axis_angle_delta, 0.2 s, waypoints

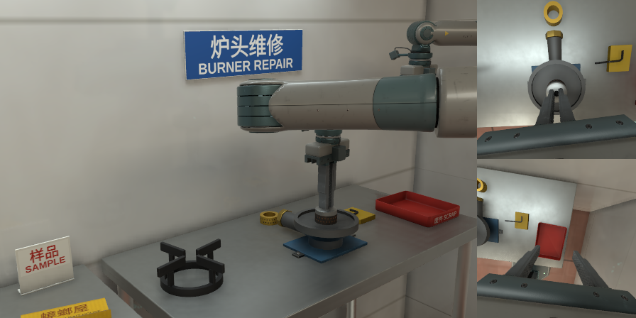R 585 -279 289, 0 0 -100, 0 -100 0, 84. L 556 151 120, 0 0 -100, 10 -99 0, 11. Base. Camera -298 1096 559, 77 -59 -24, -61 -79 -2

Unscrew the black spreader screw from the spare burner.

right position: 0.0 0.0 0.0; rotation: -0.01 -1.00 0.06 0.1
left position: 0.0 0.0 0.0; rotation: 0.00 0.00 1.00 61.6; gripper: 0.0
base: 0.0 0.0 0.0
